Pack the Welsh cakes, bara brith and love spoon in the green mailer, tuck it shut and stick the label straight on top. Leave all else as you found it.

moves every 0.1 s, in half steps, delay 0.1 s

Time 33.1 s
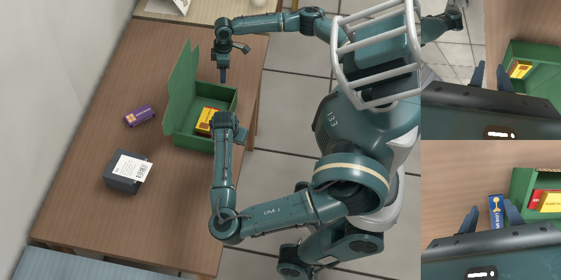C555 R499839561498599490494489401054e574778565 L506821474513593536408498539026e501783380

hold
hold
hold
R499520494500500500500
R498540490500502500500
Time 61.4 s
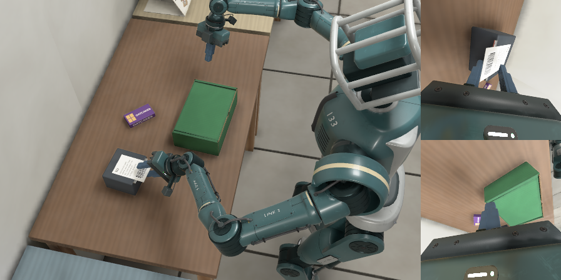C555 R486816561480594473580500440000e571769566 L431833455423557527446418519034e501781373

L501494498
L506496499
L504498498
hold
hold
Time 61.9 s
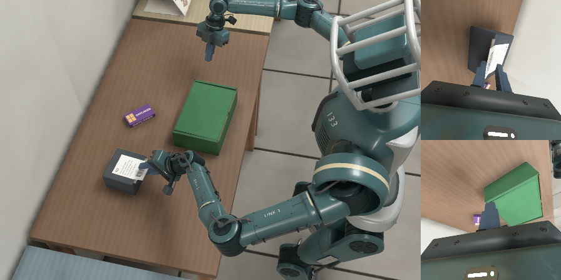C555 R486816561480594473580500440000e571769566 L431832454422557526446418519020e501781373

L500500500500500500480
hold
hold
hold
hold
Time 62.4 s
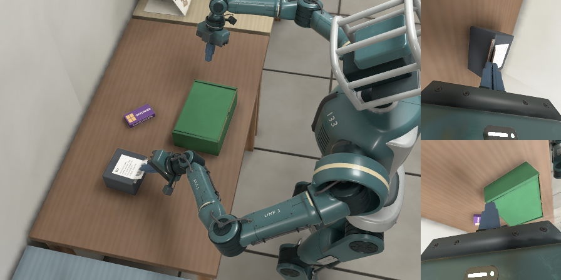C555 R486816561480594473580500440000e571769566 L431832454422557526446418519000e501781373

hold
hold
hold
L500474500504502508500
L503446500508502519500
L506432499510500529500
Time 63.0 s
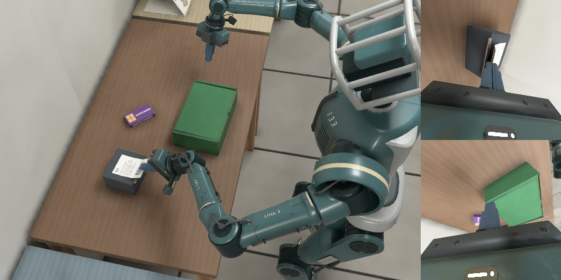C555 R485816561480594473580500440000e571769566 L431828454420553528450415518000e501780372

L510436498512500533500
R500500500 L519444502512500533500
L532452511512498530500e507514495
L554474539508498522500e502520523
L568494566504498511500e499528551
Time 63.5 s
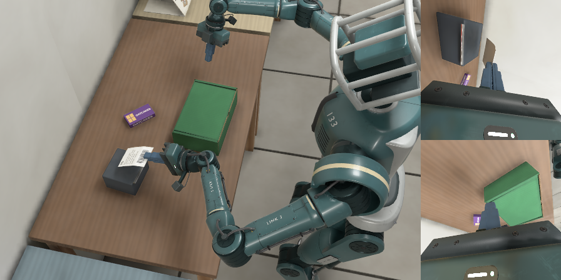C555 R486816561480594473580500440000e571769566 L437813456409526531475403508000e503783367

L576506578502498507500e501534568
L576508578501498506500e505534573
L575508579501498506500e508532579
L572506579502498504500e513530583
L574506581502498504500e518528585
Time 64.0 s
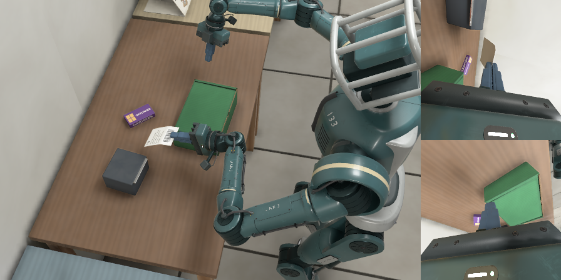C555 R486816561480594473580500440000e571769566 L457815477407519530482402506000e504791384

L574506581502498504500e524526587
L572504579502498504500e529522588
L572504582e535518590
L571506584500500503500e542514591
L571510581502500504500e550512587
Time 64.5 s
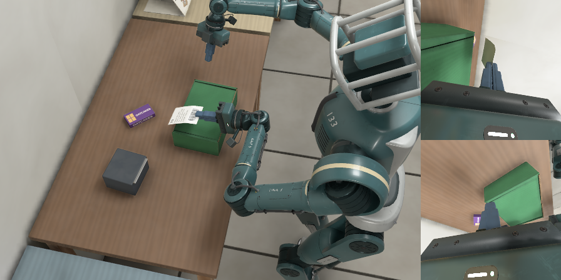C555 R486816561480594473580500440000e571769566 L477816499406516529484401505000e511798408

L566510574e552508581
L556508564500500503500e548504568
L532506539
hold
hold
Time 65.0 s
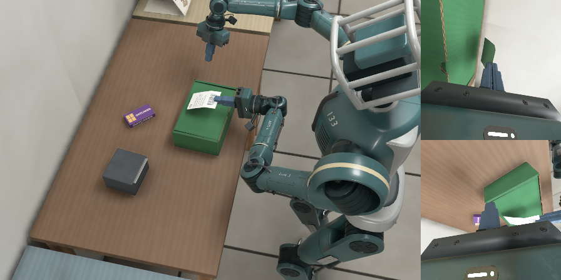C555 R486816561480594473580500440000e571769566 L491818515405513528487401504000e523800428

hold
hold
L500500500
hold
L501498498
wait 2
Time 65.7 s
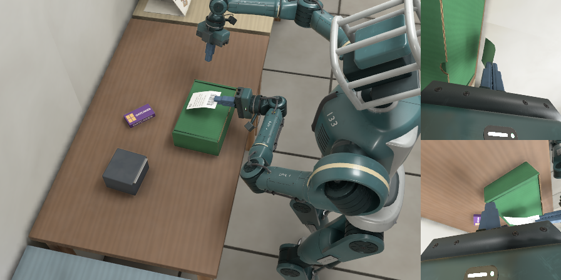C555 R486816561480594473580500440000e571769566 L490818515405514528487401504000e523800428

hold
R488506461 L500514500
R475512423 L500528500
R469516408 L501532498
R470516411e474506481 L503528497
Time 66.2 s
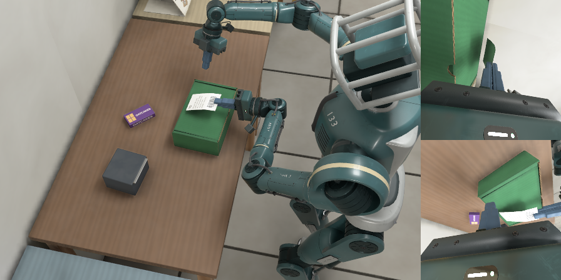C555 R482818550480594473580500440000e568770564 L490822515405514528487401504000e524801428

R473522410499502502500 L504526498
R473524413 L506524499
R474528414500500500500 L506522499
R475530420 L506522499
R483538439 L504514498
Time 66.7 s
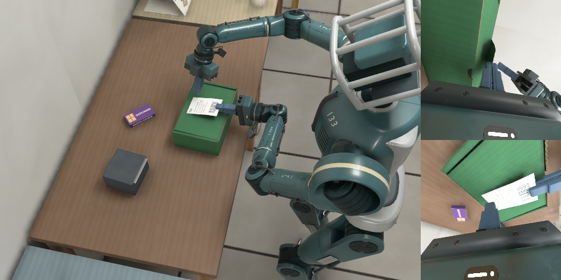C555 R474824527479594473579500439000e560774557 L492829514405514528487401504000e527803428

R489544463
R495540483
R499532494
R500518500
hold
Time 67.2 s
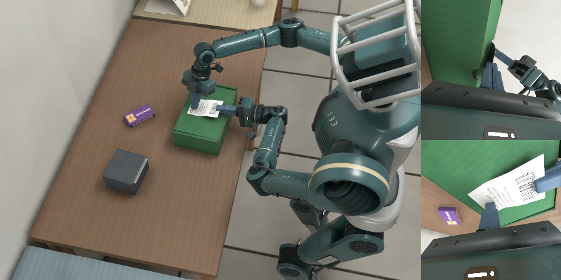C555 R472833519479594473579500439000e556779553 L492830514405514528487401504000e527804428

hold
L500498500500498500510
L503496500500498500509
L507496498
L510498498
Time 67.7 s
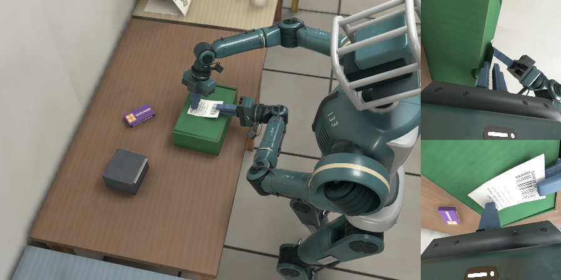C555 R472833519479594473579500439000e556779552 L493829514405514528487401504008e528804428

L515500494
R502510501 L522500492
R504498501 L537498489
R510484498 L551494485e505506497
R530482491 L561490483
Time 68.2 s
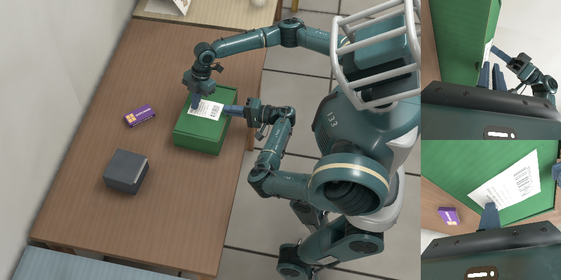C555 R473832519479594473579500439000e556779553 L500829512405514528487401504008e528806427

R550492486 L562486481500500500512e515518494
R543508489e531500522 L561486483e524528489
R523518493 L551484485500500500530e529528490
R508516496 L536486488e525520492
R503514500 L525490492e518514494
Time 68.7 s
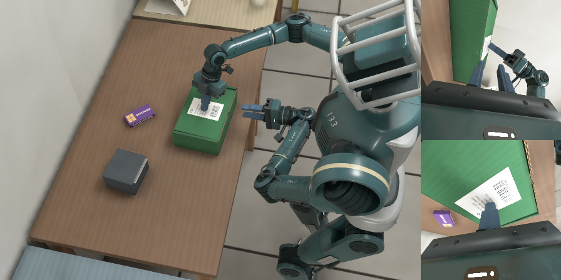C555 R481833517479594473579500439000e562778558 L515825507405514528486401504033e533811425

L513496497e510508498
R500506500
R503494500
R510484498
R530484491
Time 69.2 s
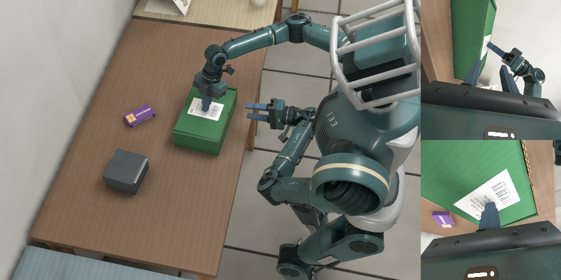C555 R482832516479594473579500439000e563779558 L517824506405514528487401504040e536813424

R552494483
R544510487
R523518493
R508518496
R503512500
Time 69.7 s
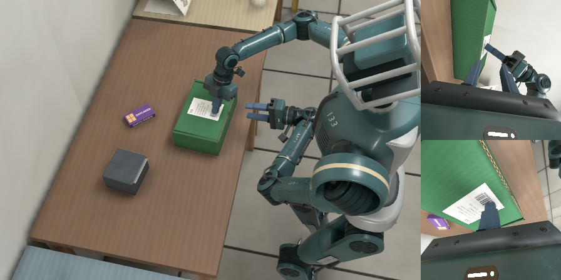C555 R491833514479594473579500439000e569779562 L517824506405514528487401504040e536813424

hold
hold
R502484501
R501462506498500499540 L500500500
R500444526500500500500
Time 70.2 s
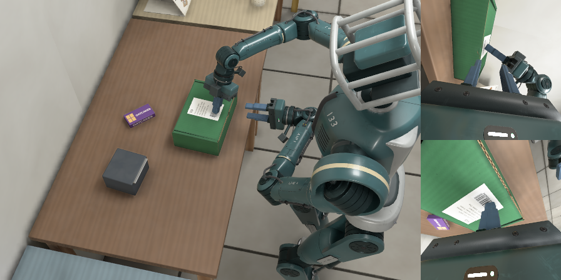C555 R491831514479594473579500439000e569779562 L517824507405514528487401504040e536813424

R502444548
R501446562
R500448572
R501454578
R502462579e519472515
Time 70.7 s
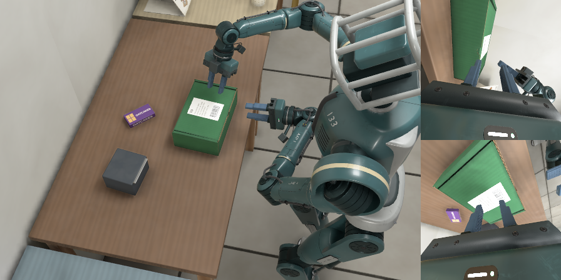C555 R491816529479594473579500439040e573772566 L518824506405514528487401504040e536813424

R501468581
R501472578
R499482548
hold
R500500500
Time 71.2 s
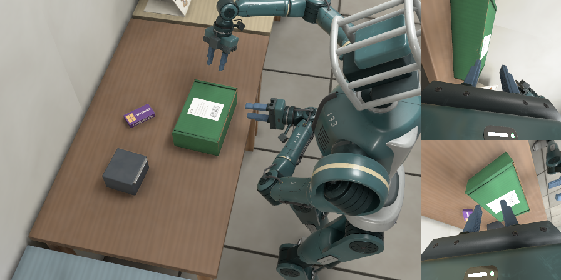C555 R492809546479594472580500439040e577767569 L518824506405514528487401504040e536813424

hold
hold
hold
hold
hold
